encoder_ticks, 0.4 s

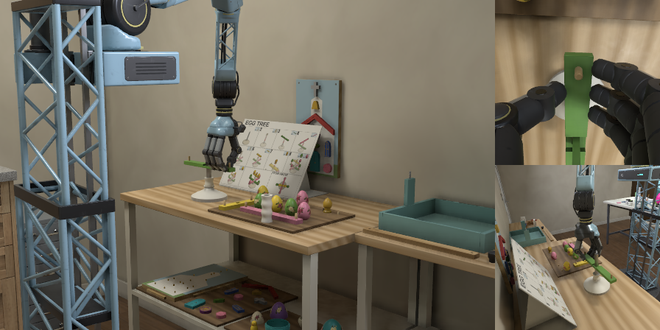R joints -20 68 20 88 -36 31 -127, 652 396 140, -1 0 -100, -99 -11 1, 25, tips 0 -25 175, 30 23 177, 0 23 178, -30 24 178. Torso joints 863. Camera -668 -1558 527, 58 80 -16, 81 -59 -1
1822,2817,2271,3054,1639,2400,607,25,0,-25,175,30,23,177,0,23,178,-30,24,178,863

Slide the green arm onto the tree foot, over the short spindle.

1813,2854,2260,3032,1628,2379,614,10,0,-10,170,30,15,175,0,15,175,-30,17,175,863
